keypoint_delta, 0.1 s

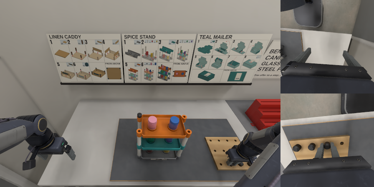R 493 747 284, 0 100 0, -100 0 0, 22. L -347 570 242, 0 100 0, -100 0 0, 110. Base. Head 0 41. Camera 788, 0 66 75, 100 0 0

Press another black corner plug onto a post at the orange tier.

R500493500479500500522500500 L500500500500500500500500500 E499500
